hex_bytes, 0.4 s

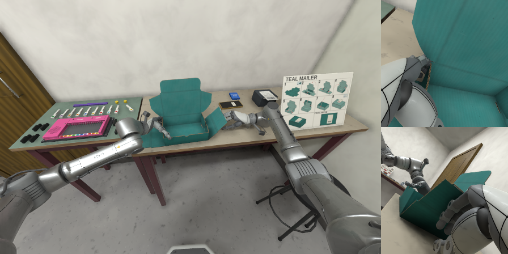R 178 529 567, -74 67 5, -66 -75 6, 17, tips 16 34 134, 25 67 135, 7 67 135, -11 68 131. L -111 510 531, 82 56 13, 31 -23 -92, 104, tips 6 40 114, 24 -142 112, 6 -143 112, -11 -143 108. Base. Camera 1424, 0 69 73, 100 0 0

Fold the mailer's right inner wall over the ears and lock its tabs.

841ACD8DC6DE9636D7AD07F27C480180083E80080083E7FF800838800800800800800800800000800800800800800800800800800800800800800800800
